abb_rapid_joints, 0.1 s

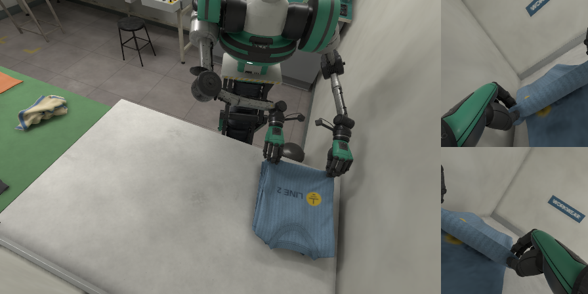R joints 62 -1 -113 93 -6 -100 119, 400 124 146, 53 3 -85, 84 -13 52, 3, tips 20 41 124, 21 60 126, 4 57 125, -12 51 122, -27 53 109. L joints -29 36 12 113 58 -19 -19, 434 338 149, 50 -13 -85, -85 13 -52, 1, tips 14 -43 122, 16 -61 126, 4 -59 126, -12 -52 122, -27 -53 109. Torso joints 397. Base. Camera 878 -121 856, -59 1 -81, -8 99 7
T_ROB_R: MoveAbsJ [61.5,-1.3,-112.7,92.7,-5.7,-99.8,119.5], vmax, fine, tool0;
T_ROB_R: g_MoveTo 2.7;
T_ROB_R: Set_thumb [19.8,40.9,123.8];
T_ROB_R: Set_index [20.9,59.9,126.3];
T_ROB_R: Set_middle [4.3,57.3,125.5];
T_ROB_R: Set_ring [-12.4,51.3,121.9];
T_ROB_R: Set_little [-27.3,52.8,109.1];
T_ROB_L: MoveAbsJ [-28.8,36.0,12.3,113.3,57.9,-19.3,-19.2], vmax, fine, tool0;
T_ROB_L: g_MoveTo 1.4;
T_ROB_L: Set_thumb [13.6,-43.3,122.3];
T_ROB_L: Set_index [16.4,-60.6,126.0];
T_ROB_L: Set_middle [4.1,-58.9,126.0];
T_ROB_L: Set_ring [-12.4,-52.1,121.9];
T_ROB_L: Set_little [-27.2,-53.5,109.3];
Set_torso [396.7];
Set_base [0.0,0.0,0.0];

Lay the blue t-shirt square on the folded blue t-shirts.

T_ROB_R: MoveAbsJ [60.0,-1.1,-112.2,92.5,-7.3,-99.9,118.9], vmax, fine, tool0;
T_ROB_R: g_MoveTo 0.0;
T_ROB_R: Set_thumb [17.0,55.5,117.8];
T_ROB_R: Set_index [20.5,47.4,121.7];
T_ROB_R: Set_middle [4.0,50.8,122.0];
T_ROB_R: Set_ring [-12.0,52.1,121.5];
T_ROB_R: Set_little [-27.2,52.8,109.1];
T_ROB_L: MoveAbsJ [-29.5,36.2,12.1,113.1,58.5,-18.5,-19.7], vmax, fine, tool0;
T_ROB_L: g_MoveTo 0.0;
T_ROB_L: Set_thumb [19.2,-71.2,107.5];
T_ROB_L: Set_index [20.0,-39.3,117.3];
T_ROB_L: Set_middle [4.7,-48.0,120.4];
T_ROB_L: Set_ring [-12.2,-51.9,121.4];
T_ROB_L: Set_little [-27.1,-53.5,109.4];
Set_base [0.0,0.1,0.0];
